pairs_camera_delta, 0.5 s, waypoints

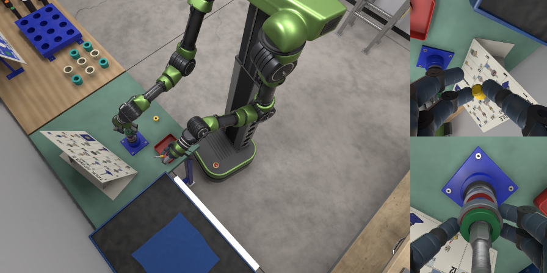R -409 -24 1374, -3 40 91, 100 -1 4, 38, tips 0 -28 145, 12 28 146, -12 27 146. L -185 92 1183, -60 34 73, -32 72 -61, 12, tips 0 12 146, 12 -24 147, -12 -11 147. Base. Camera 2257, 3 -40 -92

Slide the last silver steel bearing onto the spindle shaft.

R: position x=+2 y=-16 z=-18 grip=+10 thumb thumb_x=+0 thumb_y=-6 thumb_z=+0 index index_x=+0 index_y=+6 index_z=+1 middle middle_x=+0 middle_y=+6 middle_z=+0 | L: position x=+0 y=+0 z=+0 grip=-12 thumb thumb_x=+0 thumb_y=-8 thumb_z=-3 index index_x=+0 index_y=-1 index_z=+0 middle middle_x=+0 middle_y=+12 middle_z=-4
